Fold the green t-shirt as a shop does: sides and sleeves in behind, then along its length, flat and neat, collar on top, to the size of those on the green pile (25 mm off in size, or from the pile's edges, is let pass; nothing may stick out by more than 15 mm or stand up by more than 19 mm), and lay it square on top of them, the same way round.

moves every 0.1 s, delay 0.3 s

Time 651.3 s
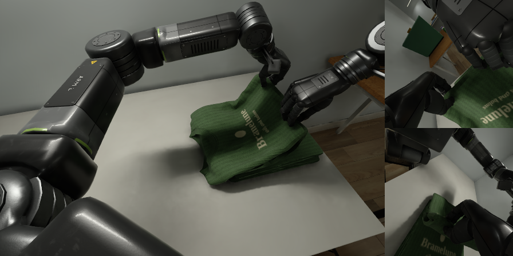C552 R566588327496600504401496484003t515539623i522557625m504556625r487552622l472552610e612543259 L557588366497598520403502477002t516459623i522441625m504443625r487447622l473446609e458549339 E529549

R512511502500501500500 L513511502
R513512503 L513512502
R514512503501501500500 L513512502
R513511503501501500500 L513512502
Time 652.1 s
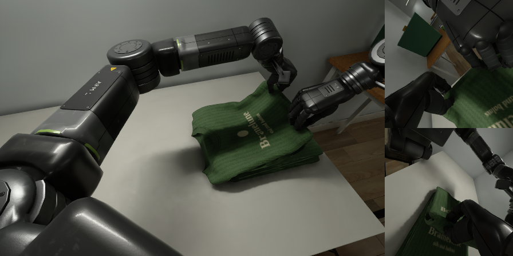C552 R576598330495600504401495487003t515539623i522557625m504556625r487552622l472552610e611548259 L567598368497598520403501477002t516459623i522441625m504443625r487447622l473446609e468554337 E529549

R513512502 L513512502
R514513502501501500500 L513513503499500499500
R513512502501501500500 L513512503
R513512502501502500500 L512512503
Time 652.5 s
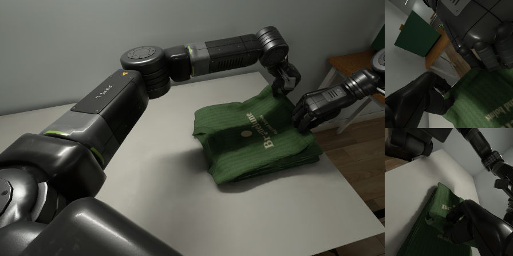C552 R581603331494600505401494489003t515539623i522557625m504556625r487552622l472552610e611551259 L572603369497598519403501477002t516459623i522441625m504443625r487447622l473446609e474556335 E529549

R512512502 L512512502
R512513502501501500500 L512513502
R512513502502501501500i498486495 L512513503
R512513503502502501500 L512512503
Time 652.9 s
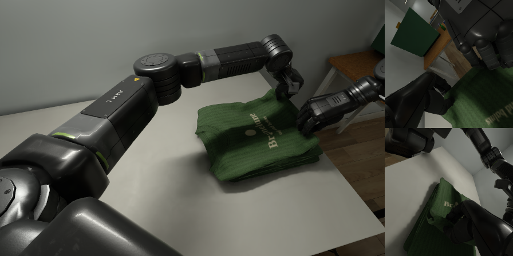C552 R587608332494600506401494491003t515539623i522557625m504556625r487552622l472552610e610554260 L577609371497598518403502477002t516459623i522441625m504443625r487447622l473446609e481559333 E529549

R512513503r501497499 L512512502499500499500
R510512501t503522491i500485494 L510511502
R508509501501501500500m501491496 L508510501
R505506501 L505507501
